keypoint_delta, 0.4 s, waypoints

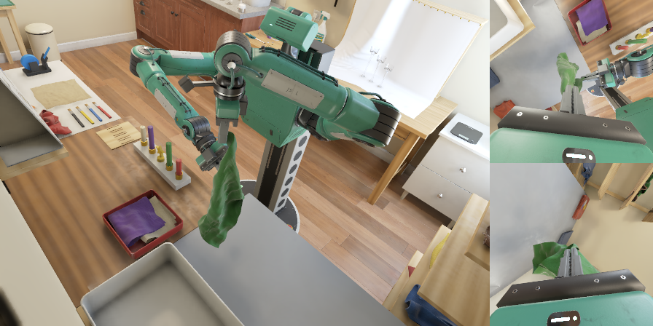R 52 674 653, 61 36 -71, 65 -74 18, 2. L 10 453 581, -1 100 0, -8 0 100, 2. Base. Camera 1727, 10 67 74, 99 -14 0

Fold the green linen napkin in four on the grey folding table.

R502501501502496499496503498 L499500501501500495500500504 B500500500
